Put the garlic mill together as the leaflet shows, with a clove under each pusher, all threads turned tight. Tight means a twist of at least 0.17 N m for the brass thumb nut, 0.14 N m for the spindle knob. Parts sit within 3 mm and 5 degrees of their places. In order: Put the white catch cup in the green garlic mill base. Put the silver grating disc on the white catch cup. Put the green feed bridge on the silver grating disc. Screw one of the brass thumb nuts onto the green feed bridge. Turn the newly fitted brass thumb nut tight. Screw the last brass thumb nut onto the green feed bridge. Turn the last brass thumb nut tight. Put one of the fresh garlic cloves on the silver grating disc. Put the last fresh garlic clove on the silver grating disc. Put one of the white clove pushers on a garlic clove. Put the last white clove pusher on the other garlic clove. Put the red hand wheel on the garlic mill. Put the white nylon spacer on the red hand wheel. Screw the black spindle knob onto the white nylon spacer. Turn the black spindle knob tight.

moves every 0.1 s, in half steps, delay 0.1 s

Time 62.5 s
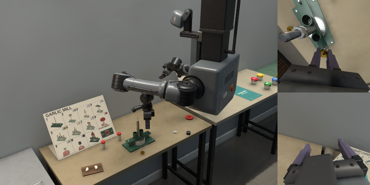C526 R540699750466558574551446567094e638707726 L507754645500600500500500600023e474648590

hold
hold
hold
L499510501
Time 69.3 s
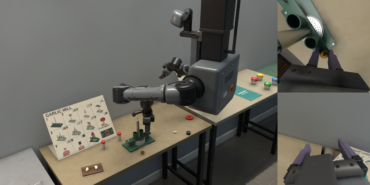C526 R540700750466558574551446567094e638706726 L507763645500600500506500600031e474665587

L500500500
hold
L500500500500500500469
hold
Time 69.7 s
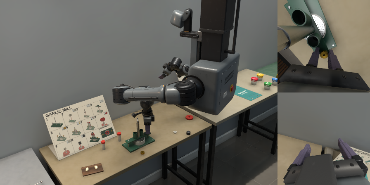C526 R540699750466558574551446567094e638706726 L507763645500600500500500600031e474665587

hold
hold
hold
hold
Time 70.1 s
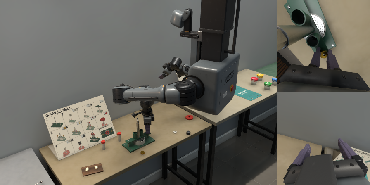C526 R540699751466558574551446567094e638706726 L507763645500600501500499600024e474665587

L500500497499504501500
L501500499499530501500
L503498497499564499500
L503496497499590499500
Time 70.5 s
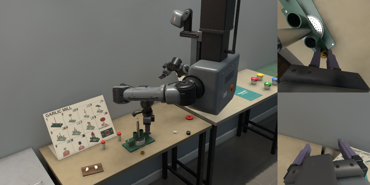C526 R540699751466558574551446567094e638706726 L507763645499600500517500599024e474665587

L503496497499606499500e502470514
L503496497500612500500
L503496497499614501500
L503496497499614501500
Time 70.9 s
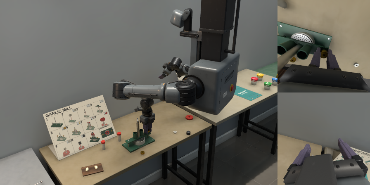C526 R540699751466558574551446567094e638706726 L507763645500600501582500557024e474660589

L503498497499614499500
L502498496499614499500e509466519
L502498496499614501500
L500498497499614501500
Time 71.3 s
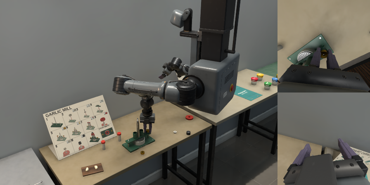C526 R540699751466558574551446567094e638706726 L507763645500600500597500474024e475654592

L500498497499614499500
L500498497499614499500
L500498497499614501500e504486507
L500498497499614501500
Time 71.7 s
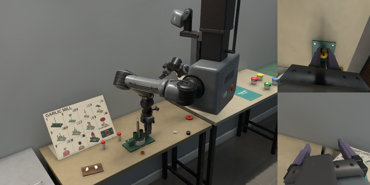C526 R540699751466558574551446567094e638706726 L507764645500600500542500409024e476648596

L500498497500610500500
L500498497500574500500
L499498499500528500500
L500498500500506500500
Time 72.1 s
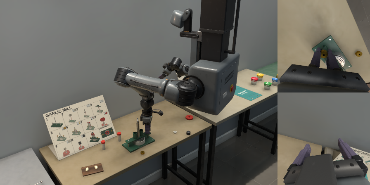C526 R540699751465558574551446567094e638707726 L507764645500600500479500402023e478645598

hold
L500498500500500500510
L499498499500500500508
hold
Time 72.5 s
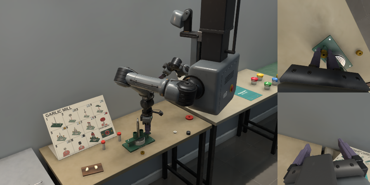C526 R540699750466558574551446567094e638707726 L507764645500600500477500403023e478644598

hold
L500498500
hold
L501500501500496500500
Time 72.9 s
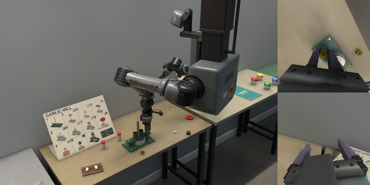C526 R540699750465558574551446567094e638707726 L507763645500600500477500403031e478644598

L500498500500470500500
L499496499500438500500
L499498499500412500500
L500500500500394500500
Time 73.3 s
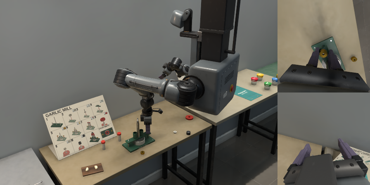C526 R540699750466558574551446567094e638707726 L507763645500600500510500401031e477646597

L501500499500388500500
L500500500500388500500
L500500500500388500500e495526488
L500500500500386500500
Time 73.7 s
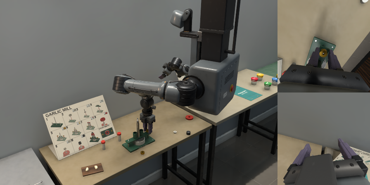C526 R540699750465558574551446567094e638707726 L507763645500600500581500442031e475653593

L500500500500386500500
L500500500500386500500
L500500500499388501500e498520491
L500500500499388501500
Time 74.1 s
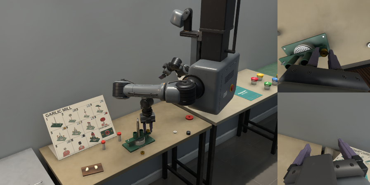C526 R540700750466558574551446567094e638706726 L507763645500600500597500525031e474659589

L500500500500386500500
L500500500500386500500
L500500500500388500500e500508497
L501500501500390500500e500494503
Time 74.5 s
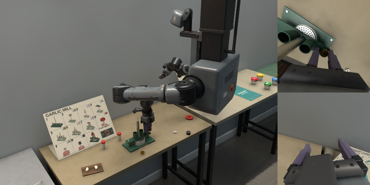C526 R540699750465558574551446567094e638706726 L507763645500600500544500590031e474664587

L500500500499426501500
L500500500499472501500
L500500500
hold
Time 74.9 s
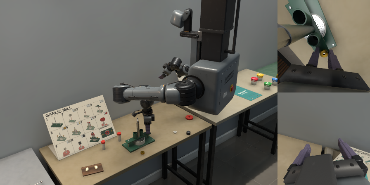C526 R540699750466558574551446567094e638706726 L507763645500600499501501600031e474664588

L500500500500500500469
hold
hold
hold
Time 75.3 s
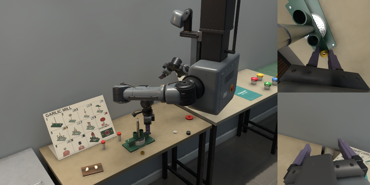C526 R540699750466558574551446567094e638706726 L507763645500600499500501600026e474664588

L500500497
hold
L500500497500504500500
L500502497500530500500
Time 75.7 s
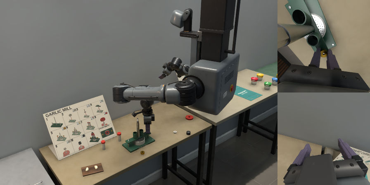C526 R540699751466558574551446567094e638706726 L507763645500600500501500600024e474664588

L500504497501562499500
L500504497501588499500
L500504497500606500500e501476510
L500504497500612500500
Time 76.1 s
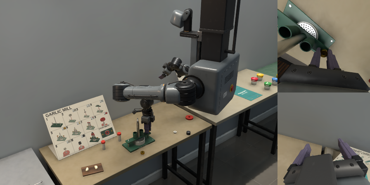C526 R540699751466558574551446567094e638706726 L507763645500600500551500586024e474662588

L500504497500614500500
L500504497500614500500e504472513
L500504497500614500500
L500504497500614500500
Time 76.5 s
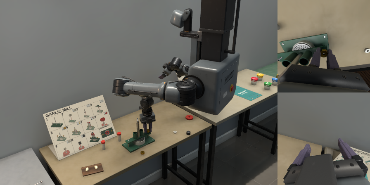C526 R540699751466558574551446567094e638706726 L507763645500600500599500517024e474656591

L500504497500614500500e508470517
L500504497500614500500
L500504497500614500500
L500504497500614500500e504490507
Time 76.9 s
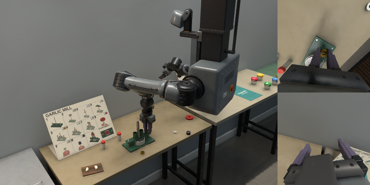C526 R540699751466558574551446567094e638707726 L507763645500600500577500436024e476649595

L500504497500614500500
L500504497500614500500
L500504497500610500500
L500504497500574500500
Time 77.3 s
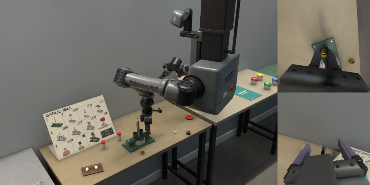C526 R540699751465558574551446567094e638706726 L507763645500600500501500400024e477645597

L500504497500530500500
hold
hold
L501500499
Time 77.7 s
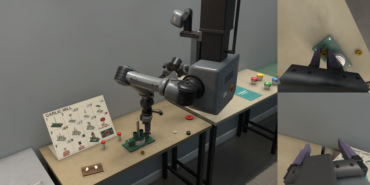C526 R540699751466558574551446567094e638706726 L507763645500600500478500403024e478643599

hold
hold
hold
hold
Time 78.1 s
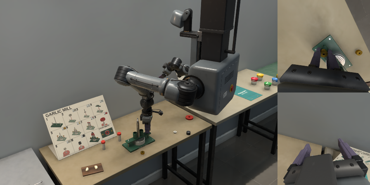C526 R540699751466558574551446567094e638706726 L507763645500600500478500402024e478643599

hold
hold
hold
hold
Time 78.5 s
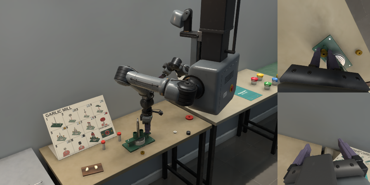C526 R540699751465558574551446567094e638706726 L507763645500600500478500402024e478643599

L500500500500500500510
L500500500500500500507
hold
hold
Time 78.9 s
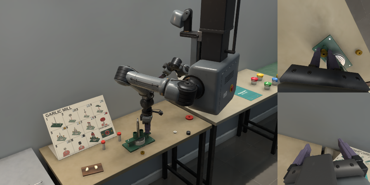C526 R540699750466558574551446567094e638706726 L507763645500600500478500403024e478643599

hold
L500500500
L500502500500484500500
L500504497500450500500
